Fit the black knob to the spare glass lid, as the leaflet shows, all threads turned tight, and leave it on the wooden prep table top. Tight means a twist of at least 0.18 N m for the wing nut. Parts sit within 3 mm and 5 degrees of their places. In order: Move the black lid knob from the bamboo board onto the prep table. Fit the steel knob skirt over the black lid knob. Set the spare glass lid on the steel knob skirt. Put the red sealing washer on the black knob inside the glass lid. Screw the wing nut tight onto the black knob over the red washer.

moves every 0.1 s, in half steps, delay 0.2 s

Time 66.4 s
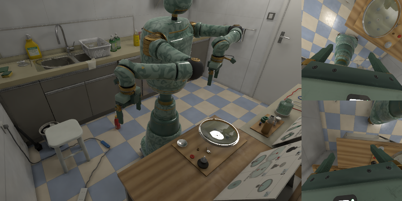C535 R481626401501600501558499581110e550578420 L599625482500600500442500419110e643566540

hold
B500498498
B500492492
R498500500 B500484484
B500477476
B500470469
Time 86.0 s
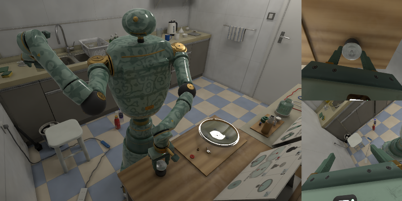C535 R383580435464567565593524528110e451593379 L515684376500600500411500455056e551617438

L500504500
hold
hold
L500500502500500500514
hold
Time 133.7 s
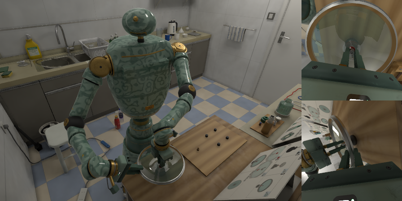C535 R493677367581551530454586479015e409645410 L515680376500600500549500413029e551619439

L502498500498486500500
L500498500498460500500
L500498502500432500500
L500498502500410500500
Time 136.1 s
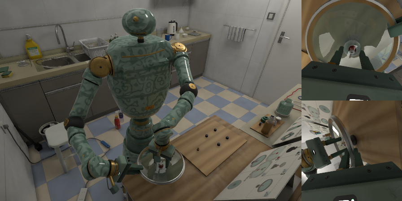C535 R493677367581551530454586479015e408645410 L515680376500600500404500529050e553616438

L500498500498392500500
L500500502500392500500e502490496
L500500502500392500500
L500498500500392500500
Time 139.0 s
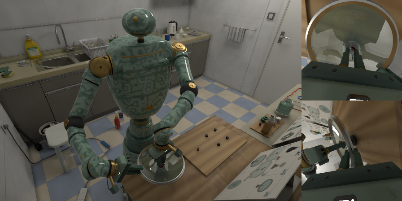C535 R493677367581551531454586479015e409646410 L515680376500600499411500454015e553616437

L500502504502608500500
L502502504502608498500
L502502504502608498500
L502502502502608498500
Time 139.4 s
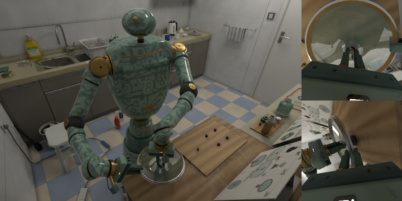C535 R493677367581551531454586479015e409645410 L515680376500600499405500530015e553617438

L502502502502608500500e498498500
L502502502502608500500
L502502502502608498500
L502502502502608498500
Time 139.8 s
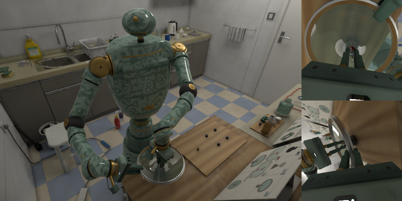C535 R493677367580551531453586479015e409645410 L515680376500600500454500589015e553617438

L502502502502608500500
L502502502502608500500
L502502502500608500500
L502502502500608500500
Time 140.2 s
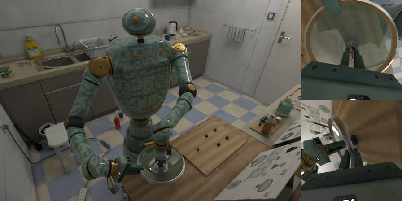C535 R493677367581551530454586479015e409645410 L515680376500600500531500595015e552618438

L502502502502608500500
L502502502502608500500e498498498
L502502502502608500500
L500502502502608500500
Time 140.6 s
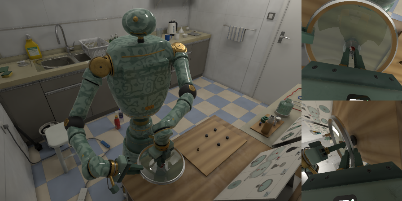C535 R493677367581551530454586479015e409645410 L515680376500600500589500545015e552619438

L500502502500608500500
L500502502500608500500
L500502500502608500500
L500502500502606500500
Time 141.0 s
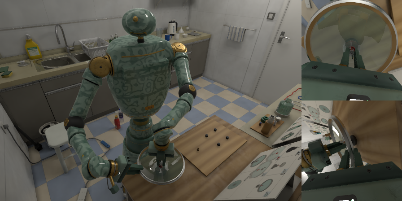C535 R493677367581551531454586479015e409645410 L515680376500600499595500468015e552619439

L500502502500592500500
L500504502500570500500
L500502502502540500500
hold
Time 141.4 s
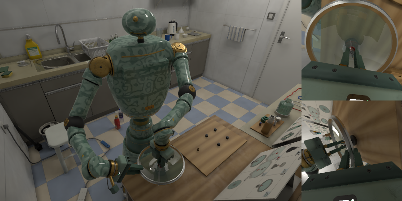C535 R493677367581551530454586479015e409645410 L515680376500600499555499417015e552620439

hold
L500502502500500500500
hold
hold
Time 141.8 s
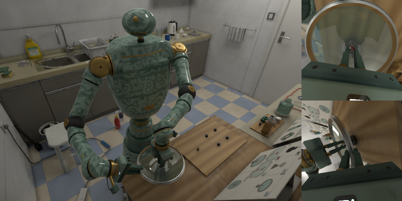C535 R493677367581551530454586479015e409645410 L515680376500600500549500413015e552620439

L498502502500498500535
hold
hold
hold
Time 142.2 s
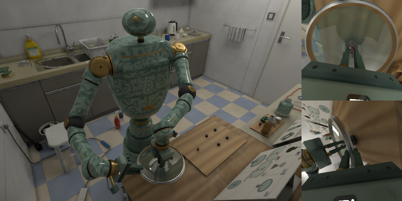C535 R493677367581551530454586479015e409645410 L515681376500600500549500413044e552620439

L502500500500496500500
L502498500500474500500e504492496
L500498502500446500500
L500498502500420500500
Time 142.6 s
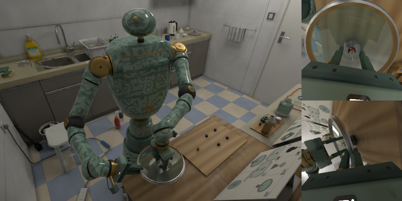C535 R493677367581551530454586479015e409645410 L515681376500600500556500417050e552620439

L498498502500402500500
L500498500498394500500
L500498500498392500500
L500500500500392500500
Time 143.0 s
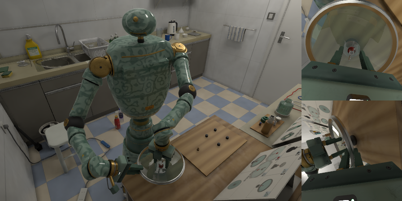C535 R493677367581551530454586479015e408646410 L515681376500600500595500469050e552619439

L500498502500392500500
L500498502500392498500e502492498
L500498502498392498500
L500498500498392500500
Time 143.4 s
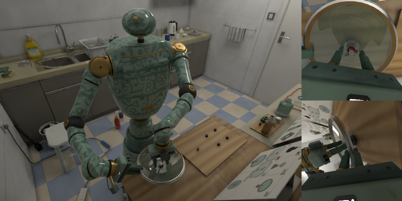C535 R493677367581551530454586479015e408646410 L515681376500600500589500546050e552619438

L500498500500392500500
L500500500500392500500
L498498500498394500500
L500498502498394500500
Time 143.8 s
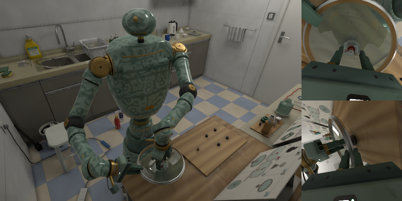C535 R493677367581551530454586479015e408646410 L515681376500600500530500596050e552618438

L500500502500392500500e500492496
L500500500500392500500
L500498500500392500500
L500498502500392500500
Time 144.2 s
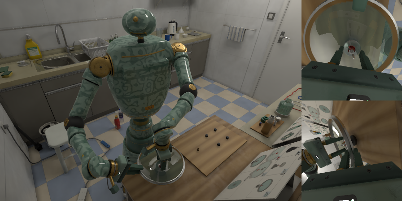C535 R493677367581551530453586479015e408645410 L515681376500600500454500589050e553617438

L500500502500392500500
L500500502500392500500
L500498500500392498500
L500498500500392498500e500490498
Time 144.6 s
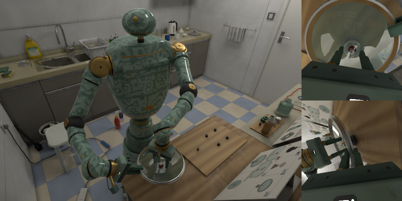C535 R493677367581551530454586479015e408645410 L515681376500600500404500529050e553617438

L500498502498392500500
L500500502498392500500
L500500502498394500500
L500498500500392500500
